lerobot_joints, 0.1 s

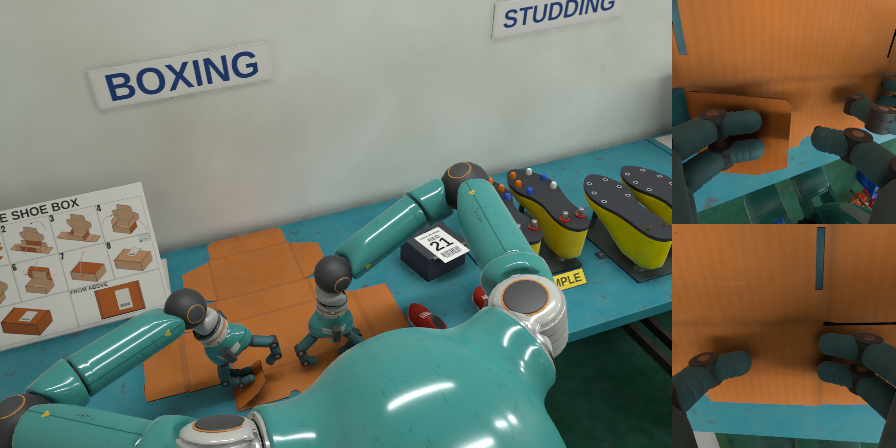R joints 111 49 -95 119 -96 64 13, 395 -40 6, 2 10 -99, -15 -98 -11, 47, tips 0 -32 130, 12 32 131, -12 32 131. L joints 79 68 -59 120 -86 65 -33, 412 99 40, -7 -45 -89, -13 -88 45, 34, tips 0 28 130, 12 -24 130, -12 -22 130. Torso joints 413. Base. Camera -354 250 949, 74 -32 -59, -44 -90 -6
{"right_j1.pos": 111.2, "right_j2.pos": 49.1, "right_j3.pos": -94.9, "right_j4.pos": 118.8, "right_j5.pos": -95.9, "right_j6.pos": 63.9, "right_j7.pos": 13.2, "right_grip.pos": 37, "right_thumb_x.pos": 0.0, "right_thumb_y.pos": -32.2, "right_thumb_z.pos": 129.8, "right_index_x.pos": 11.5, "right_index_y.pos": 32.2, "right_index_z.pos": 131.1, "right_middle_x.pos": -11.5, "right_middle_y.pos": 31.9, "right_middle_z.pos": 131.1, "left_j1.pos": 78.7, "left_j2.pos": 68.2, "left_j3.pos": -59.0, "left_j4.pos": 120.1, "left_j5.pos": -85.6, "left_j6.pos": 65.5, "left_j7.pos": -32.8, "left_grip.pos": 27, "left_thumb_x.pos": 0.0, "left_thumb_y.pos": 28.2, "left_thumb_z.pos": 129.7, "left_index_x.pos": 11.5, "left_index_y.pos": -23.6, "left_index_z.pos": 129.8, "left_middle_x.pos": -11.5, "left_middle_y.pos": -21.6, "left_middle_z.pos": 129.7, "t1.pos": 412.7, "forward.pos": 0.0, "left.pos": 0.0, "turn_left.pos": 0.0}

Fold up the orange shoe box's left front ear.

{"right_j1.pos": 110.1, "right_j2.pos": 49.1, "right_j3.pos": -95.2, "right_j4.pos": 118.8, "right_j5.pos": -97.4, "right_j6.pos": 62.4, "right_j7.pos": 13.4, "right_grip.pos": 37, "right_thumb_x.pos": 0.0, "right_thumb_y.pos": -32.6, "right_thumb_z.pos": 129.8, "right_index_x.pos": 11.5, "right_index_y.pos": 30.2, "right_index_z.pos": 133.1, "right_middle_x.pos": -11.5, "right_middle_y.pos": 31.0, "right_middle_z.pos": 133.1, "left_j1.pos": 78.4, "left_j2.pos": 65.6, "left_j3.pos": -61.0, "left_j4.pos": 119.4, "left_j5.pos": -89.7, "left_j6.pos": 65.5, "left_j7.pos": -30.4, "left_grip.pos": 29, "left_thumb_x.pos": 0.0, "left_thumb_y.pos": 29.1, "left_thumb_z.pos": 129.1, "left_index_x.pos": 11.5, "left_index_y.pos": -26.0, "left_index_z.pos": 130.2, "left_middle_x.pos": -11.5, "left_middle_y.pos": -25.1, "left_middle_z.pos": 130.5, "t1.pos": 412.1, "forward.pos": 0.0, "left.pos": -0.3, "turn_left.pos": 0.0}
